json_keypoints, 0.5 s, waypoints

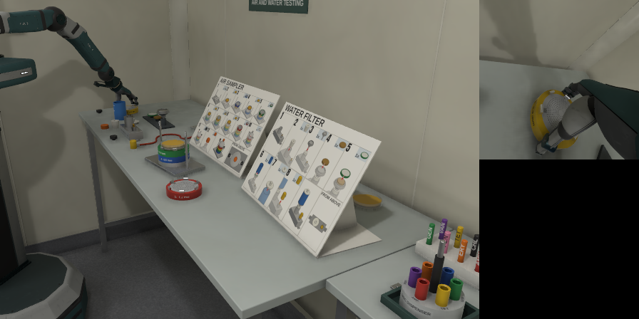R 188 700 872, 1 4 -100, 20 98 4, 96, tips 15 -7 124, 21 113 119, 3 113 121. Base. Camera 1403 -1165 1412, -28 89 -36, 95 31 0
{"arm": {"points": [186.4, 695.7, 992.3, 176.1, 643.2, 870.2, 199.0, 756.9, 874.6], "thumb": [15.4, -7.4, 124.4], "index": [21.2, 112.5, 119.4], "middle": [3.5, 112.6, 121.4]}, "base": [0.0, 0.0, 0.000]}

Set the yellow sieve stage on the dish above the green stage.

{"arm": {"points": [212.7, 674.1, 1134.1, 200.4, 624.5, 1012.4, 226.8, 731.1, 1015.9], "thumb": [14.4, 16.6, 127.4], "index": [20.2, 97.6, 123.8], "middle": [4.1, 101.2, 123.2]}, "base": [-0.4, 0.0, 0.001]}
